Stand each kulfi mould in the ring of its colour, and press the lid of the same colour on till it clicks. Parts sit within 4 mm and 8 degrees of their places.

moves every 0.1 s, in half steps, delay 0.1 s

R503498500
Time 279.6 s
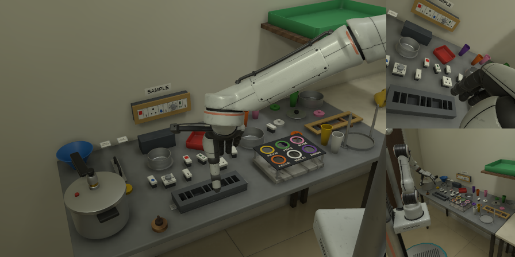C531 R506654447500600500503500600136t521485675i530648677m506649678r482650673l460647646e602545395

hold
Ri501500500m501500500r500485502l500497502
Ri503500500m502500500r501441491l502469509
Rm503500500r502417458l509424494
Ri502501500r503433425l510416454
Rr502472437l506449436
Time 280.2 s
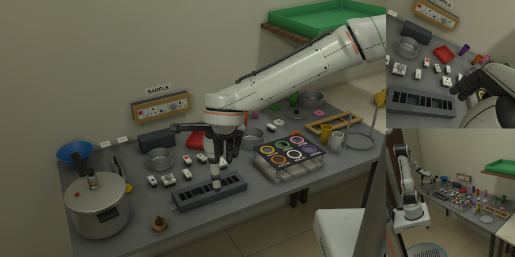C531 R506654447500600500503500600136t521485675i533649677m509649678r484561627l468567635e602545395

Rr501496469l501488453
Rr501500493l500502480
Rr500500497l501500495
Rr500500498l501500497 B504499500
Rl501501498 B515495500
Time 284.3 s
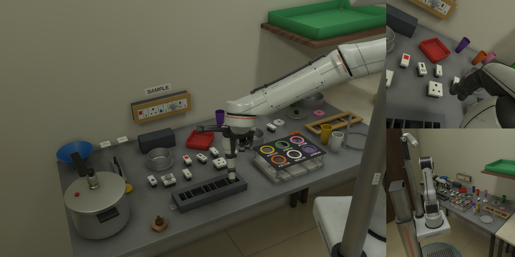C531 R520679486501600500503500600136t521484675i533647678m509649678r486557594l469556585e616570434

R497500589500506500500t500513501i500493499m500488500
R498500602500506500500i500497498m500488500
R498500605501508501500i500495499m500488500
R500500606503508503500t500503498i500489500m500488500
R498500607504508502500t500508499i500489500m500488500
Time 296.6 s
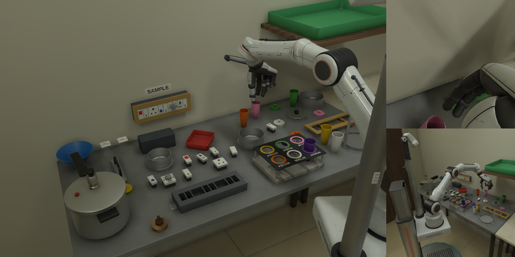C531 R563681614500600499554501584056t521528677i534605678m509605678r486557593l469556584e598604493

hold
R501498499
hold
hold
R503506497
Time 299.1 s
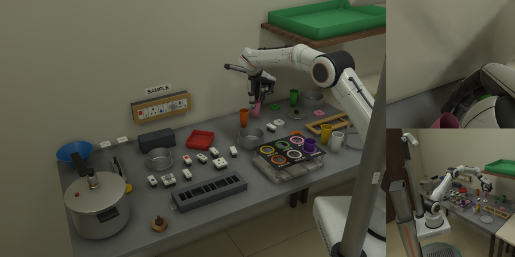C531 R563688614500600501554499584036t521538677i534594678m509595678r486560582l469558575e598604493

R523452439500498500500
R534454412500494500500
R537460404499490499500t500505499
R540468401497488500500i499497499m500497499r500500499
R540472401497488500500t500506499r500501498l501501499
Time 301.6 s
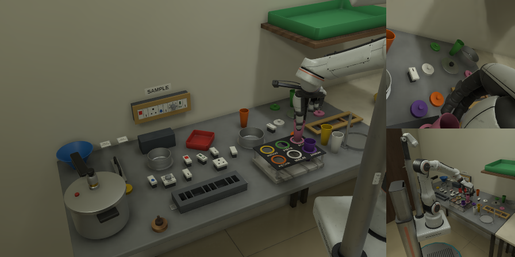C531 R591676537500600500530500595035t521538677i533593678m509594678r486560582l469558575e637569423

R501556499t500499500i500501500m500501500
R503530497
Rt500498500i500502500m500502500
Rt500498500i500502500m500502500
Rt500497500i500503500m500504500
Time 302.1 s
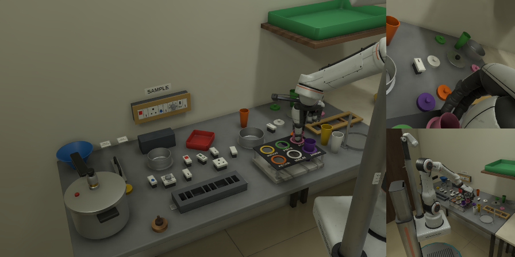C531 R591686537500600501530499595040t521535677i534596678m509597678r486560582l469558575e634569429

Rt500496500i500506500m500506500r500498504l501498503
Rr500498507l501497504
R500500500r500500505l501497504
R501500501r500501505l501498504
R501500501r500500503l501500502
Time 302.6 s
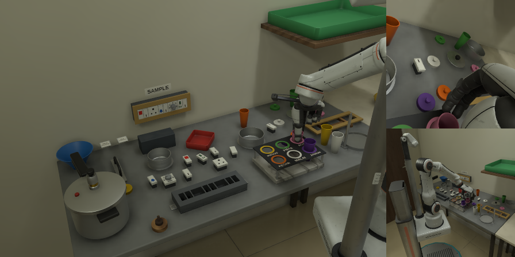C531 R591687537500600501530499595049t521531677i534602678m509602678r486558589l470555580e634569429

Rr500500503l501500502
Rr500499502l500501502
Rr500499502
R501496499r500499502l500501502
R501482499
R501464501
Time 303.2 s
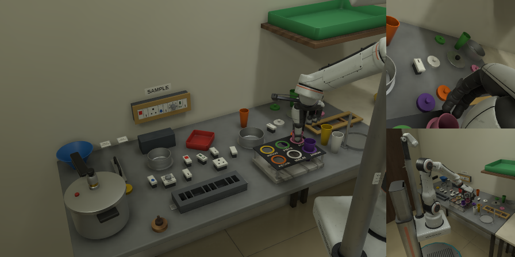C531 R591685537500600501530499595050t521531677i534602678m509602678r486557594l470555584e634569428

R507436510
R515422522t500497500i500503500m500503500
R529436544500496506500
R541464563499492511500t500497500i500503500
R544490566501490516500
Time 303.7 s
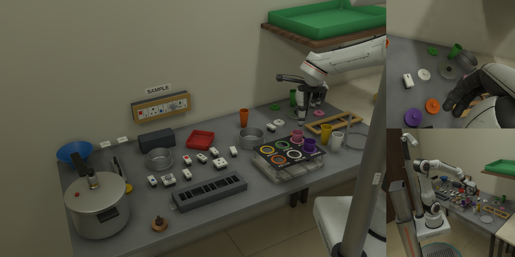C531 R596671544497600501528500596055t521529677i534604678m509605678r486557594l470555584e636569424

R543502561502488520500
R543506561503488519500
R543510561505488517500
R544514563505490517500
R545518564504492516500
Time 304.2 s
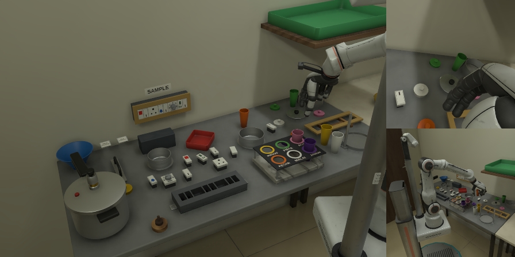C531 R607672563480598500515504599056t521528677i534605678m509605678r486557594l470555584e632569435

R542518564504492516500
R544520566504492516500
R548520570505490517500
R552522577505490517500
R554522583503490519500
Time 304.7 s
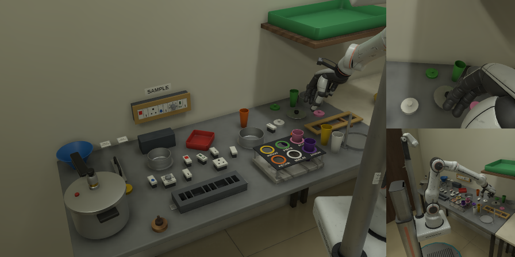C531 R619677582466594498505503600056t521528677i534605678m509605678r486557594l470555584e635572457

R554524586503488521500
R548524589506486524500
R540522588506486527500
R527520592503490521500
R513516597
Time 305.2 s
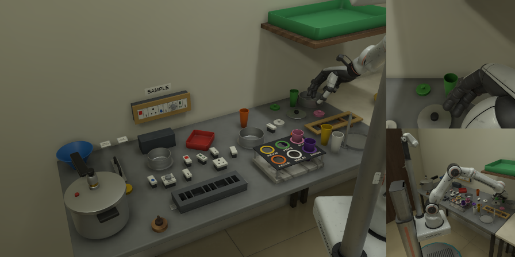C531 R629682603449586494492501600056t521528677i534605678m509605678r486557594l470555584e644584480

R497512600503500503500
R484508601
R473506598
R463504593
R467502574
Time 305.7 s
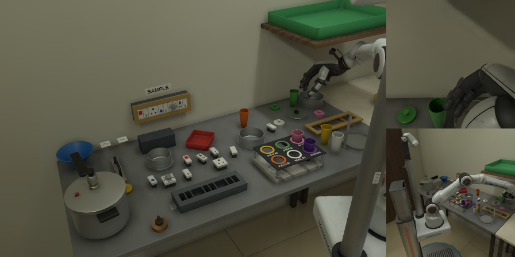C531 R626684630447585493489501599056t521528677i534605678m509605678r486557594l470555584e647605501

R475502550
R488500525
hold
hold
R499498499
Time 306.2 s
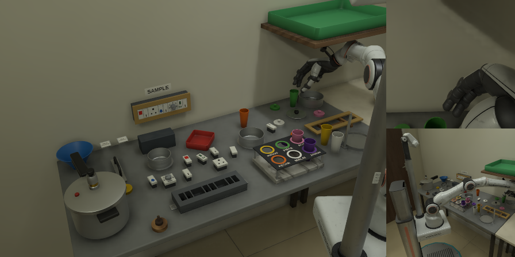C531 R622685640447585495490500600056t521528677i534605678m509605678r486557594l470555584e646618509

hold
hold
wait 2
R499498496
hold
hold
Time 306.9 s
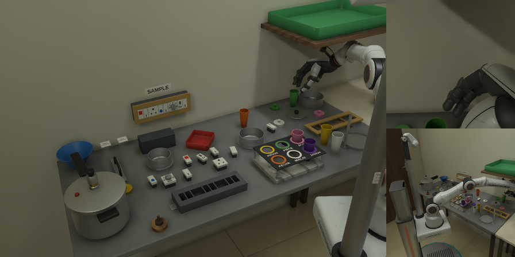C531 R622685639447585495491500600056t521528677i534605678m509605678r486557594l470555584e645617509

hold
R490514501
R480530499t500504500i500497500m500497500
R475538499t500510500i500492500m500491500
R479532498t500513500i500488500m500488500
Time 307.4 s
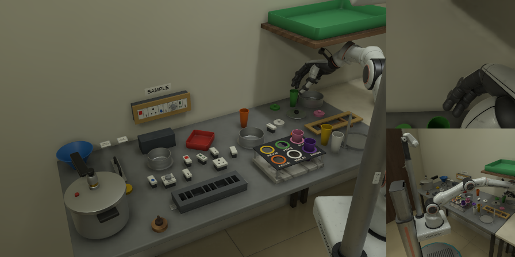C531 R620688640447585495491500600055t521529677i534605678m509605678r486557594l470555584e644618510

R489518497t500510500i500488500m500489500
Rt501502499i500499499m500499499r500500499
Rt501505498i499499499m500501499r500500496l501501497
Rt501506498m500501499l501501496
Rt501506499i499496499m500498499r500500496
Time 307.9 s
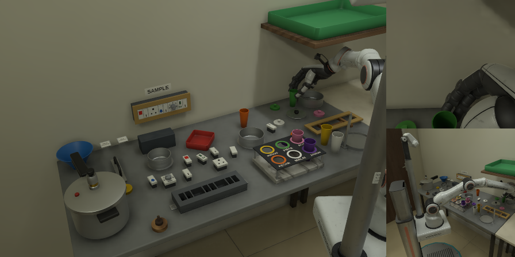C531 R617693640447585495491500600036t521538676i534597678m509594677r486557593l470556583e643619510

Ri500495499r500500496l501501496
Rr500500496
R500496497r500501496l500501497
Rr499501496l500500497
Rr499501496l500501497
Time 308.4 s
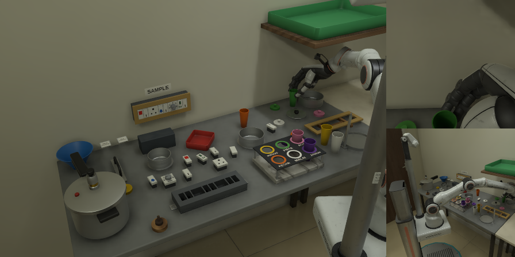C531 R617693640447585495491500600035t521539676i534596678m509594677r486558585l470558577e643618510

hold
Rr500501497l500501497
R501490499
R502474496t501506499r500502498l500501498
R508464476
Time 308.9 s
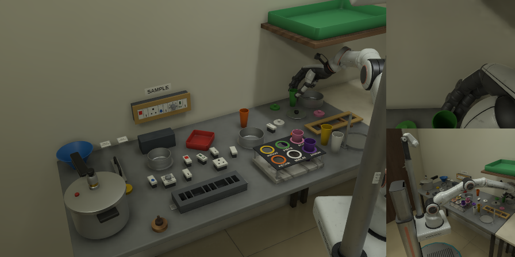C531 R617692640447585495491500600035t521539676i534596678m509594677r486559580l469559573e643617509

R517466444
R525474418i499495499m500498500r499502499
R528484404
R524490396
R513492396
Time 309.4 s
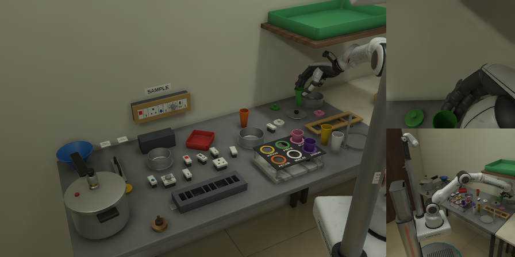C531 R621685624447585496492499600034t521539676i534596678m509593677r486561579l469560572e644600497

R502488398497496500500
R487484406497488500500
R476480414497478500500
R465478418497470500500
R457474417497466500500
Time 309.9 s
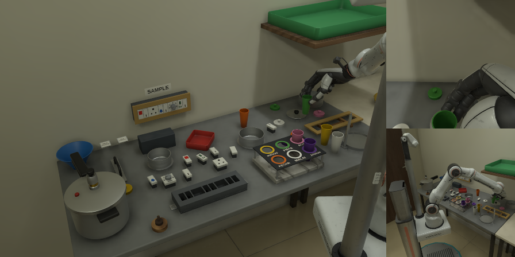C531 R620682598448585493485499599034t521539676i534596678m509593677r485561579l469560572e643584480

R449470417497464500500
R444468418496466501500
R441468418496468501500
R443468417499468501500
R443468417499468501500
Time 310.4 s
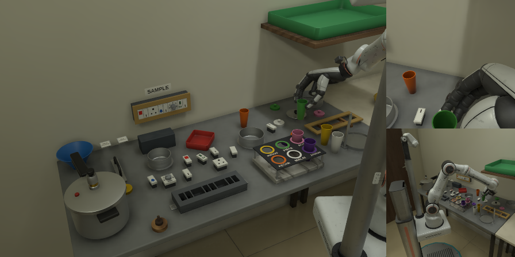C531 R606675575453585478457500590034t521539676i534596678m509593677r485561579l469560572e639578470

R443468417496468501500
R441468418496468501500
R443470420499468501500
R447472424499466501500
R453478434497464503500
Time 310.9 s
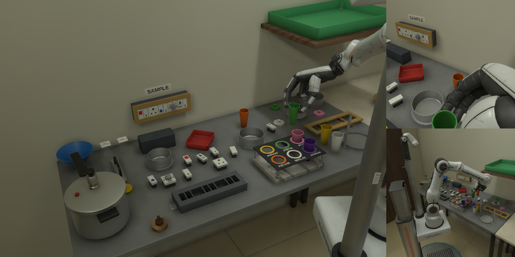C531 R591667553461586466433500575034t521539676i534596678m509593677r485561579l469560572e634573459

R461484446497462503500
R463492447497470500500
R456504437497484500500
R460516439499494501500
R478526461
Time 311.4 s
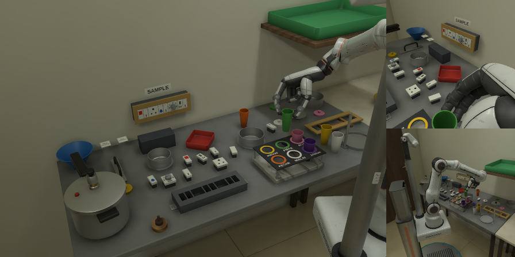C531 R579664536472585456416501554034t521539676i534596678m509593677r485561579l469560572e631572455

R491524484
R499512496499500501500
hold
hold
hold
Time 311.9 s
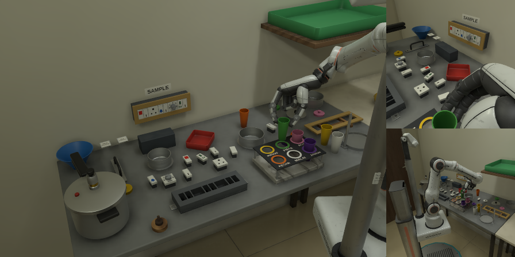C531 R576669531472585455416500554034t521539676i534596678m509593677r485561579l469560572e631571453

hold
R503500500
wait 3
R503508500
R504522502
R506542503
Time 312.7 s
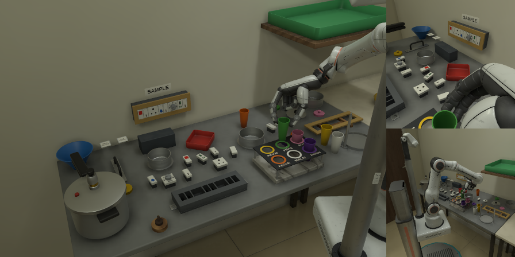C531 R576670531472585455416500554034t521539676i534596678m509593677r485561579l469560572e631572454

R504556502
R503562500
R501558499t500504499i499496499
R501544499t500501500i500499500m500499500
R501526499t500499500i500501500m500501500
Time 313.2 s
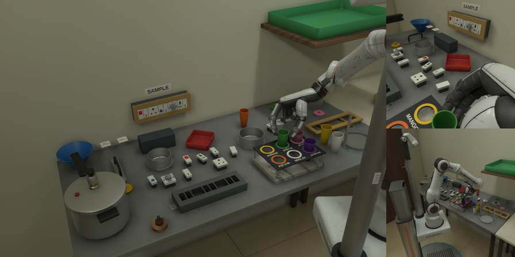C531 R577685532472584455416501554034t521539676i534596678m509593677r485561579l469560572e630574462

R501510499t500499500i500502500m500502500
Rt500498500i500502500m500503500
Rt500498500i500502500m500503500
Rt500494500i500505500m500506500r500499502l500499502
Ri500503500
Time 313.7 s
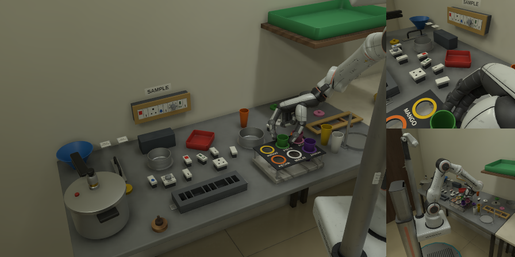C531 R577688532472585455416500554040t521536676i534599678m509596677r485561579l469560572e630575464

Rm500504500r500497508l501497507
R501496499r500498505l501498504
R501482499r501496506l501498507
R503462497r500497505l501499506
R516434499l501499506
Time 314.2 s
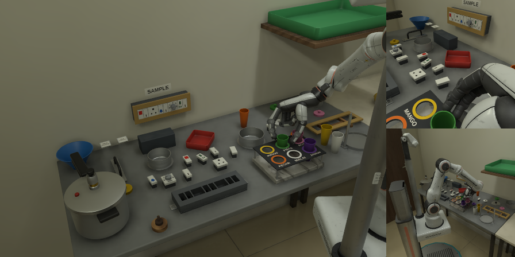C531 R577687532472585455416500554049t521531676i534602678m509602677r486557587l469556579e630575463

R528418501500498500500t501497500i500503500m500503500r500500503
R547434503507494499500t501496500r500501502
R562462503514488495500
R568486503520484492500t500499500r500501502
R571498503526480490500r500501501
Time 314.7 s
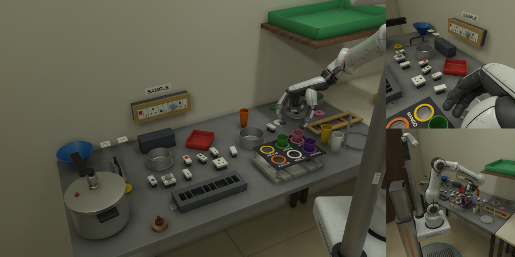C531 R587672533475588460414499550056t522528676i534605678m509605677r486556593l470555585e632572454

R581512502527478488500
R592518503527478488500
R598524503527478488500
R600524503527478488500
R600526503526480487500
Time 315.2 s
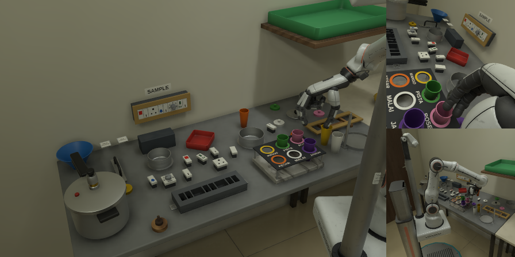C531 R610675535489597480406496533056t522528676i534605678m509605677r486557594l470555585e635571449

R595526503525480488500
R571518503519484491500
R548512502512490492500
R524506500506496495500
hold
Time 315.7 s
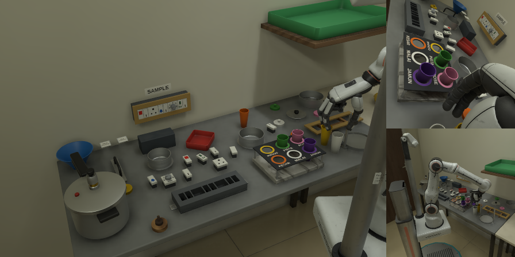C531 R632681537499600499402499518056t522528676i534605678m509605677r486557594l470555585e638571449

hold
hold
R499508501
R496518501
R496534501
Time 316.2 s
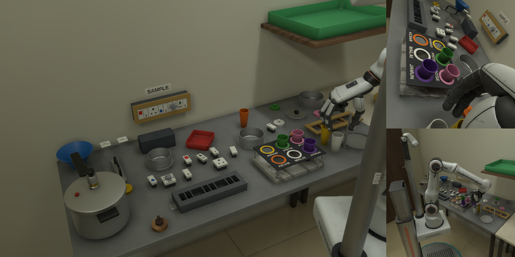C531 R632682537500600500402500517056t522528676i534605678m509605677r486557594l470555585e638571449

R497544500500498497500t500503500i500497500m500498500
R499538499t500508500i500492500m500493500
R500524497t500512500i500488500m500489500
R500510497t500511500i500489500m500489500
R500502497501500501500t500501500i500499500m499500500l500500499
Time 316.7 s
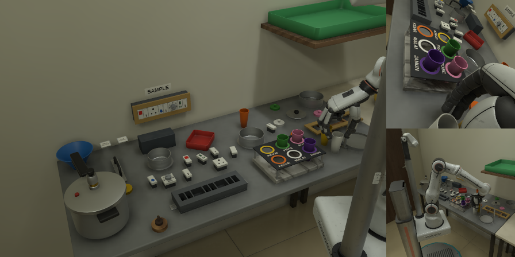C531 R632691537501600499401501516037t522537677i534595678m509596678r486557594l470555585e639572454

Rt500504498i499500499m500501499r500501497l500501497
Rt500506498i499499499m500500499r500500496l501501496
R500500500t500506499i499496499m500497499r500500496l501501496
Rr500500496l501501496
R500488500r500500496l501501497
